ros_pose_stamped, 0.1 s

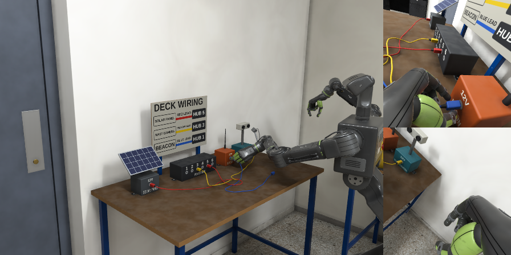R 360 -391 284, 0 1 -100, 100 0 0, 17, tips 15 24 124, 15 70 126, 7 44 74, -10 40 66, -21 39 60. L 681 46 48, 78 -8 -62, -10 -99 0, 9, tips 15 -30 124, 15 -64 125, 6 -44 74, -10 -40 66, -21 -39 59. Base. Camera -268 1787 692, 57 -79 -23, -81 -59 0
right_pose: {position: {x: 0.3602, y: -0.3908, z: 0.2835}, orientation: {x: -0.706, y: -0.708, z: -0.001, w: 0.004}}
right_gripper: {position: 0.0173}
right_thumb: {thumb_x: 0.0152, thumb_y: 0.0244, thumb_z: 0.1244}
right_index: {index_x: 0.0151, index_y: 0.0699, index_z: 0.1258}
right_middle: {middle_x: 0.0065, middle_y: 0.0435, middle_z: 0.0737}
right_ring: {ring_x: -0.0098, ring_y: 0.0399, ring_z: 0.0660}
right_little: {little_x: -0.0214, little_y: 0.0389, little_z: 0.0599}
left_pose: {position: {x: 0.6806, y: 0.0461, z: 0.0476}, orientation: {x: 0.899, y: -0.045, z: 0.435, w: 0.021}}
left_gripper: {position: 0.0093}
left_thumb: {thumb_x: 0.0152, thumb_y: -0.0297, thumb_z: 0.1242}
left_index: {index_x: 0.0152, index_y: -0.0645, index_z: 0.1253}
left_middle: {middle_x: 0.0061, middle_y: -0.0437, middle_z: 0.0741}
left_ring: {ring_x: -0.0100, ring_y: -0.0400, ring_z: 0.0660}
left_little: {little_x: -0.0211, little_y: -0.0394, little_z: 0.0591}
base: {forward: 0.0000, left: 0.0000, turn_left: 0.000}

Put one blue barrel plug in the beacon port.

right_pose: {position: {x: 0.3604, y: -0.3909, z: 0.2834}, orientation: {x: -0.706, y: -0.708, z: -0.002, w: 0.004}}
right_gripper: {position: 0.0170}
right_thumb: {thumb_x: 0.0154, thumb_y: 0.0250, thumb_z: 0.1245}
right_index: {index_x: 0.0152, index_y: 0.0697, index_z: 0.1257}
right_middle: {middle_x: 0.0065, middle_y: 0.0436, middle_z: 0.0739}
right_ring: {ring_x: -0.0098, ring_y: 0.0399, ring_z: 0.0655}
right_little: {little_x: -0.0216, little_y: 0.0388, little_z: 0.0596}
left_pose: {position: {x: 0.6805, y: 0.0460, z: 0.0477}, orientation: {x: 0.899, y: -0.045, z: 0.434, w: 0.021}}
left_gripper: {position: 0.0043}
left_thumb: {thumb_x: 0.0152, thumb_y: -0.0337, thumb_z: 0.1242}
left_index: {index_x: 0.0152, index_y: -0.0605, index_z: 0.1253}
left_middle: {middle_x: 0.0065, middle_y: -0.0439, middle_z: 0.0742}
left_ring: {ring_x: -0.0101, ring_y: -0.0400, ring_z: 0.0659}
left_little: {little_x: -0.0209, little_y: -0.0395, little_z: 0.0590}
base: {forward: 0.0000, left: -0.0001, turn_left: 0.000}
